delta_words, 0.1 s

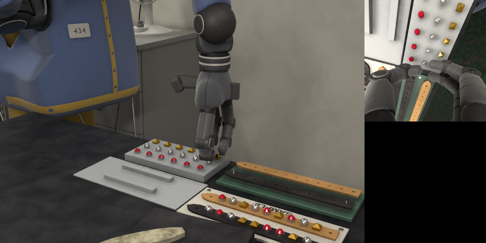R 62 362 844, 0 100 -1, 35 1 94, 13, tips 0 -19 159, 15 17 160, -15 17 160. Base. Camera 396, 0 32 95, 100 0 0

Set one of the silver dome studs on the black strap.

R down 2 close 1t500500500i500500500m500500500 B500500500
